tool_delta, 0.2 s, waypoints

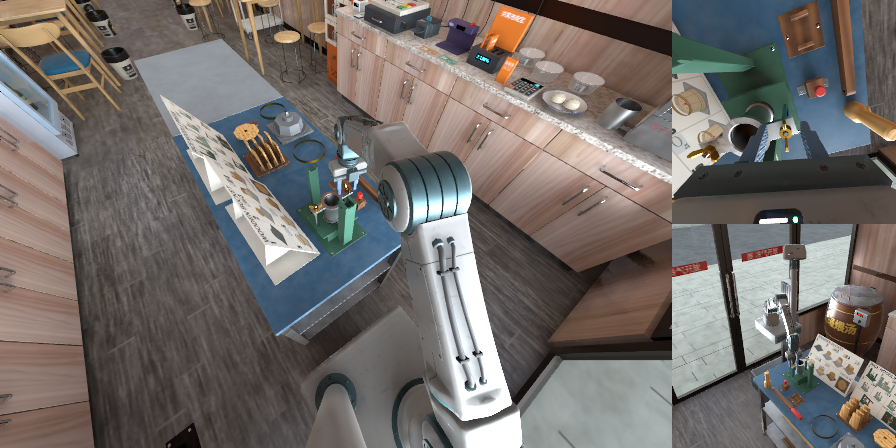R 35 592 505, -1 100 -2, 92 2 38, 46. Base. Head 56 59. Camera 1532, 0 85 52, 100 0 0

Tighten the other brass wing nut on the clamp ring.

R499503494500500500500 B500500500
